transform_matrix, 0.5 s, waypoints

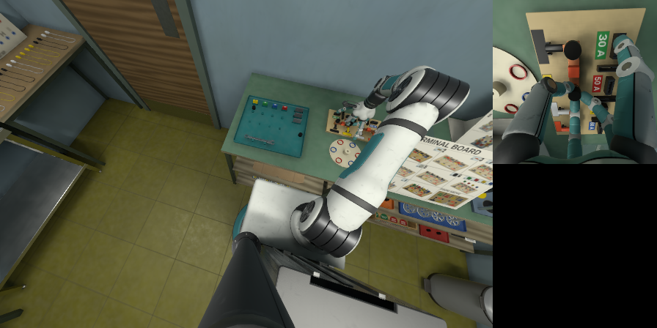R 679 -202 51, 0 -1 -100, 56 -83 1, 16, tips 0 -15 146, 90 -29 145, 9 13 146, -10 14 145, -90 -29 145. Base. Camera -5 202 818, 35 10 -93, 28 -96 0
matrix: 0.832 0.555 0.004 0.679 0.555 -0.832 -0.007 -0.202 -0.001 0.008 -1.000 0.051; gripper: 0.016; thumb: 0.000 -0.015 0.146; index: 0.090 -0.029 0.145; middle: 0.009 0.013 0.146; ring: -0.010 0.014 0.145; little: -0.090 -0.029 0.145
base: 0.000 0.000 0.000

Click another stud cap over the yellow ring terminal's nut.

matrix: 0.832 0.555 0.000 0.678 0.555 -0.832 -0.006 -0.202 -0.003 0.005 -1.000 0.053; gripper: 0.018; thumb: 0.000 -0.016 0.146; index: 0.089 -0.029 0.145; middle: 0.009 0.015 0.146; ring: -0.011 0.014 0.146; little: -0.089 -0.029 0.145
